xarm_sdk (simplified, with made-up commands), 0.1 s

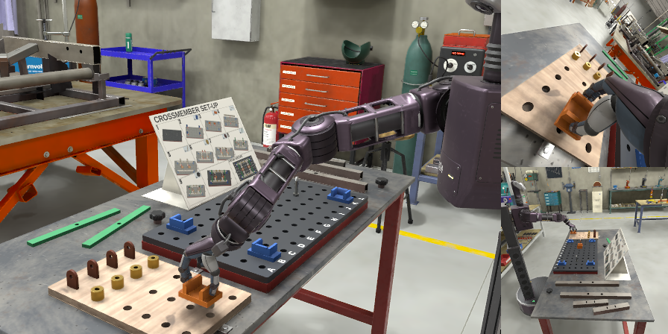R 583 74 56, 1 0 -100, 86 -50 1, 42, tips 13 11 105, 19 66 105, 5 66 105, -8 34 51, -18 33 46. Base. Camera 465 978 588, 3 -95 -31, -100 -4 3
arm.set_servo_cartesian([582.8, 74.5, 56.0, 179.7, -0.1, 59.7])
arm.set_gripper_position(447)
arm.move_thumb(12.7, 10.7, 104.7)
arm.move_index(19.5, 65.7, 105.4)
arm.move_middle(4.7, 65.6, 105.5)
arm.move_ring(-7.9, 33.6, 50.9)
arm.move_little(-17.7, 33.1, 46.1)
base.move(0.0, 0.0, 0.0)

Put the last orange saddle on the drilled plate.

arm.set_servo_cartesian([582.9, 74.4, 64.9, 179.7, -0.1, 59.7])
arm.set_gripper_position(289)
arm.move_thumb(14.2, 34.3, 99.7)
arm.move_index(18.6, 53.5, 103.5)
arm.move_middle(4.5, 53.5, 102.4)
arm.move_ring(-7.9, 33.6, 49.3)
arm.move_little(-17.7, 33.1, 44.9)
base.move(0.1, 0.1, 0.0)
